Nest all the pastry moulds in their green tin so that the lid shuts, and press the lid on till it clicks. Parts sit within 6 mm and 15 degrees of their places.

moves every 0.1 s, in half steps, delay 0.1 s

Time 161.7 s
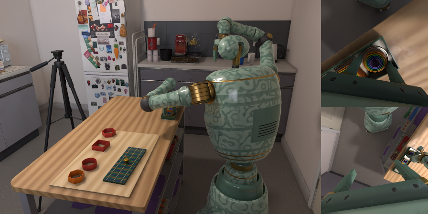C521 R595577655500600500411500453110e663548664 L511670648500600500416500446067e479624583

L498450496500502500500
L487456475499510499500
L472476451497518500505
L456488429496522499500e471496431
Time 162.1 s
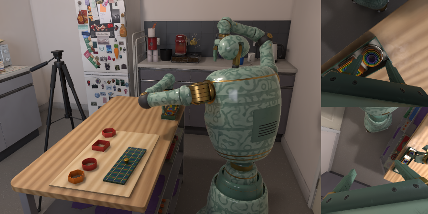C521 R595577656500600499411500453110e663548663 L509662644500600499413500451067e476618581

L448492414497524497500e470498411
L445494405496524499500e472492400
L442494403496524499500e479486398
L442496403496524499500
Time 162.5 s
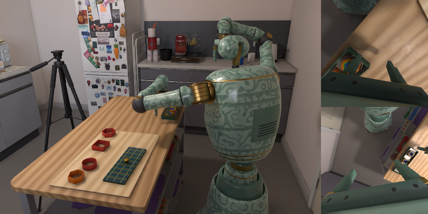C521 R595577655500600499411500453110e663548664 L497660626501600498406500467072e470617563

L441498404494524500500
L442496406493522499500
L444496404494522500500
L444496404494524500500
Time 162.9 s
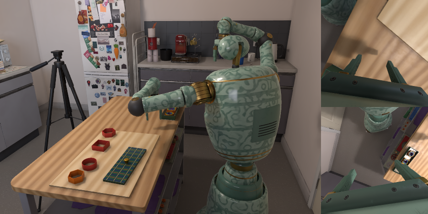C521 R595577655500600499411500453110e664548664 L484659605501600495401500484072e468612540

L441496404494524500500
L442498406496524499500
L442498406496524499500
L442496406496522502500
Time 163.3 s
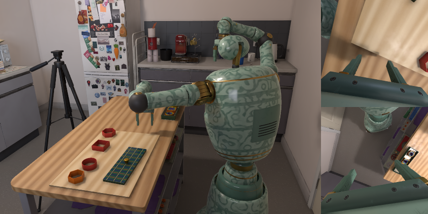C521 R595577655500600499411500453110e664548664 L472659584500600492400500502072e472598518

L442496406496522502500
L441498407496524502500
L441498407496524502500
L442498406496524502500
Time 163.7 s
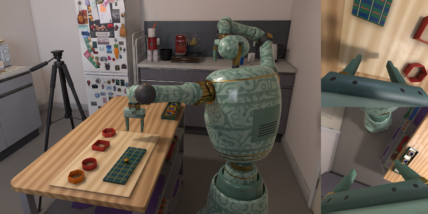C521 R595577655500600499411500454110e664548664 L458659564498599489402500519072e481584505

L442500406497524500500e536484463
L442500408496522502500e532494467
L444500407496522502500e528496472
L442500406496524502500e524498476
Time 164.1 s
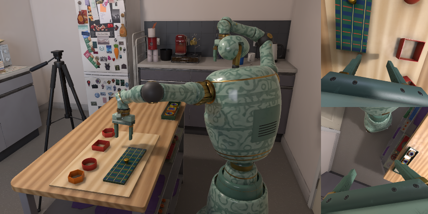C521 R595577655500600500411500453110e663548664 L445659543495599488407500536072e489579496

L441500407496524502500e520502480
L441500407496524502500e515510484
L441502407497524503500e511516485
L441502407496524504500e508518488
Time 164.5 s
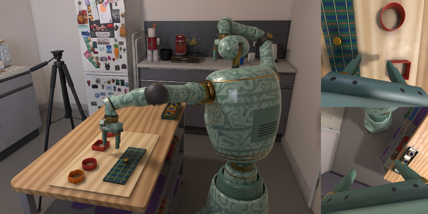C521 R595577655500600500411500453110e663548664 L432659523492599487415501552072e494580492

L442502408496524504500e501522493
L441502410496522504500
L440502408496522504500
L440504408497524503500
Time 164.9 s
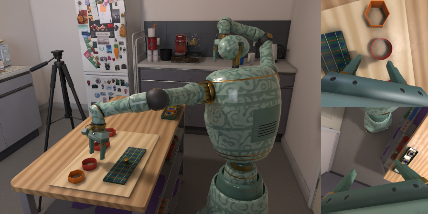C521 R595577655500600500411500453110e663548663 L419660502488598486425500566072e494585490

L441506410497524503500
L446506419496524504500
L454506432496522504500
L466504454497518503500
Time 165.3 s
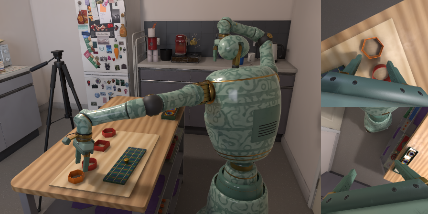C521 R595577655500600500411500453110e663548664 L407661483484598487438500579072e489592494

L479502473497512503500
L489502488497506503500
L496500499
hold
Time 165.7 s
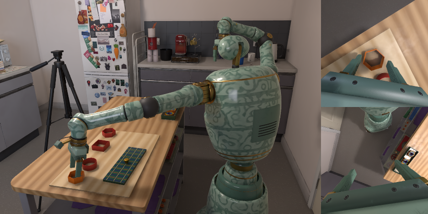C521 R595577655500600500411500453110e663548664 L403662478482598488444500583072e484596499

hold
hold
hold
L506506500500502500500
L508514500500504500500
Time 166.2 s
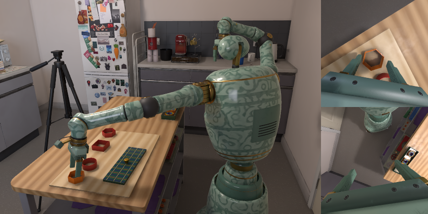C521 R595577655500600500411500453110e663548664 L403662478481597487444500583072e484596498

L506526500
L501532501
L500522503
L501506501500500500483
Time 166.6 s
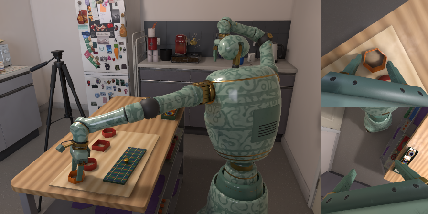C521 R595577655500600500411500453110e663548664 L404667478481597488446500584072e485598498

L501500499
L501502499
hold
hold
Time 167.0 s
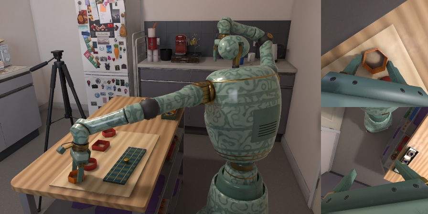C521 R595577655500600500411500453110e663548664 L404668478481597488446500584066e484598498

hold
hold
L500498500500500500496
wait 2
L501464499
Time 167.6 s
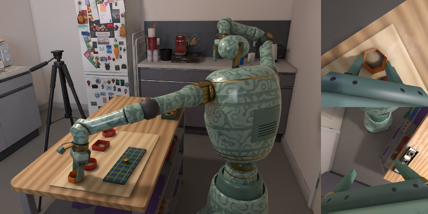C521 R595577655500600500411500453110e663548664 L404668478481597488446500584058e484598498

L503434503500502500500
L514444523500508500500
L527470548500514500500
L540484573500516500500
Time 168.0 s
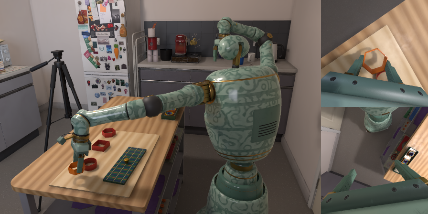C521 R595577655500600500411500453110e663548663 L406659482480597488449500586058e488594495

L549488592501516499500
L555490600501516499500e537476474
L557494602501518499500e529484480
L555496600501518499500
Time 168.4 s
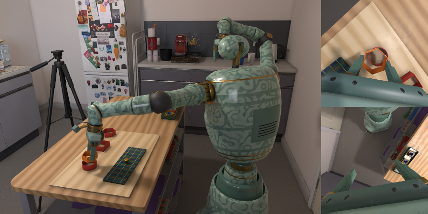C521 R595577655500600500411500454110e663548663 L417656501479597490460501592058e497587488

L555496600503518497500
L555498600503518497500
L555498600501516499500e496494504
L555498600500516500500e491498508
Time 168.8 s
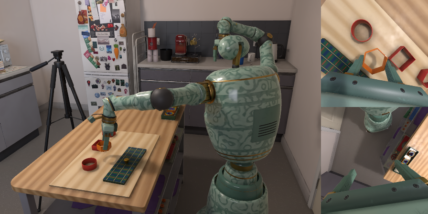C521 R595577655500600500411500454110e663548664 L428656523478597494473500596058e499583486

L555498600501518499500e484500512
L555498600501518499500
L554498602501518499500
L555498600500518500500
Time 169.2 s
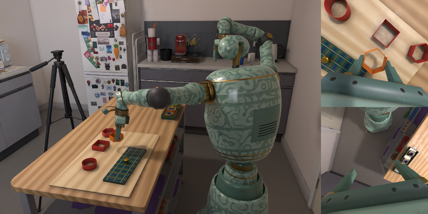C521 R595577655500600500411500453110e663548663 L440655545477597497485500599058e496583489

L555498600500516500500
L554498599501516499500e454524542
L554500599501518499500e450534550
L554500599500518500500
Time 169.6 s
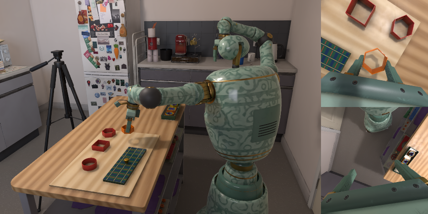C521 R595577655500600500411500453110e663548664 L452655567477597500498500600058e487585497

L552498598500516500500
L552498598500516500500
L554500599500518500500
L554500599500518500500
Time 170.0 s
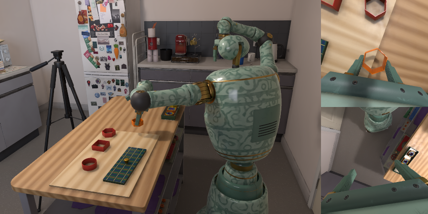C521 R595577655500600500411500453110e663548663 L464655589477597502511500599058e475594512

L552500598501516499500
L552500598503516500500
L554500599501518501500e485538610
L554500599500518500500
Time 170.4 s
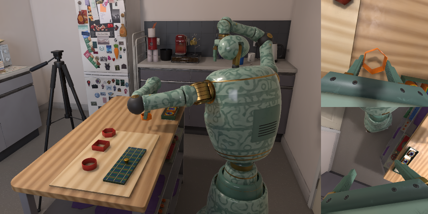C521 R595577655500600500411500453110e663548663 L476655610478598505523500597058e468607534

L554500599500516500500
L555500597501516501500
L555500597503516500500
L552500598503518500500
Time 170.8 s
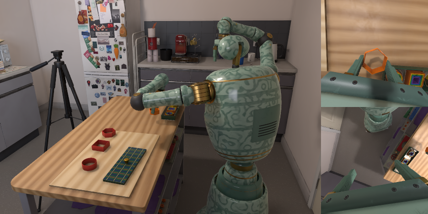C521 R595577655500600500411500453110e663548663 L488655632479597507536501593058e468612560

L552500598501518501500
L554502599501516501500
L554502599501516499500
L552502598503518500500
